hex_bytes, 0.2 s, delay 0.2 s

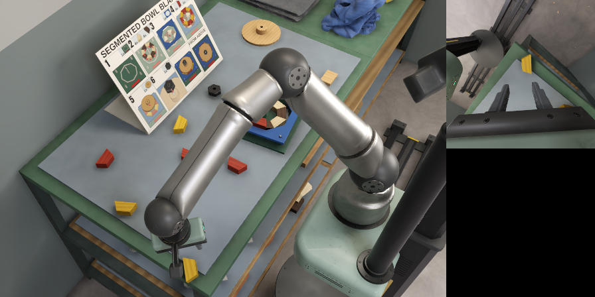R -91 1006 477, 12 98 18, -97 15 -16, 44. Camera 1162, -1 80 61, 100 1 0

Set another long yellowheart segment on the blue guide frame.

84583A9818008008009A4
